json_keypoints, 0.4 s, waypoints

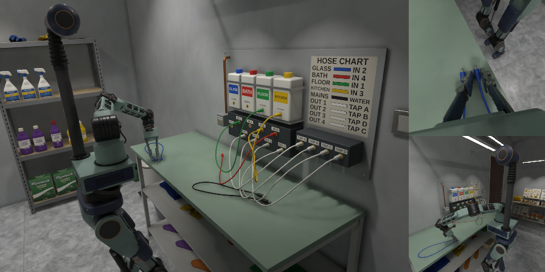R 361 369 28, -11 -48 -87, -98 22 1, 23. Base. Camera -203 -1215 700, 48 82 -32, 85 -53 -6
{"arm": {"points": [374.7, 427.3, 132.5, 381.8, 364.5, 28.2, 340.1, 373.8, 28.6]}, "base": [0.0, 0.0, 0.000]}

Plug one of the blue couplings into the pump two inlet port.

{"arm": {"points": [374.6, 427.2, 132.6, 377.9, 365.4, 28.3, 344.0, 372.9, 28.5]}, "base": [0.1, 0.0, 0.000]}
